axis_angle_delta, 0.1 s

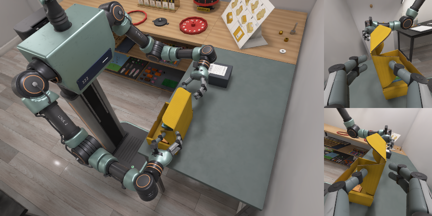R 528 -84 1018, -15 96 -23, 93 21 30, 47, tips 0 -33 145, 12 32 146, -12 32 147. L 510 153 1016, 2 -97 -23, -96 4 -29, 49, tips 0 34 146, 12 -32 146, -12 -32 146. Base. Camera 768 -406 1764, -37 46 -81, 87 49 -11

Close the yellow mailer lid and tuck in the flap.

right position: -1.5 1.1 -0.6; rotation: -0.15 -0.70 0.70 7.2; gripper: 4.7; thumb: 0.0 0.0 0.1; index: 0.0 0.0 0.0; middle: 0.0 -0.1 0.0
left position: -1.3 -1.3 -0.6; rotation: 0.29 -0.64 -0.71 7.0; gripper: 4.4; thumb: 0.0 -0.4 -0.1; index: 0.0 0.3 0.0; middle: 0.0 0.3 0.0
base: 0.0 0.0 0.0
